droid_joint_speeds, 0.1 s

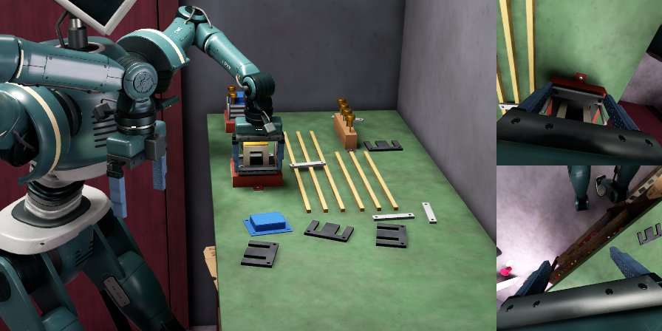R joints -20 133 42 134 -50 73 -118, 291 -198 1051, 0 0 -100, 0 100 0, 110. L joints 71 109 -90 138 -102 77 -29, 222 416 862, -4 7 -100, -87 -50 0, 95. Torso joints 357. Base. Camera 986 -1203 1623, -40 83 -39, 90 44 0

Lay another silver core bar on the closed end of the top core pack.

[0.00, -0.01, 0.00, 0.00, 0.00, 0.00, 0.00, 0.00, -0.03, 0.13, -0.02, -0.04, 0.01, -0.07, -0.17, 0.25, 0.000, 0.000, 0.000, 0.00]
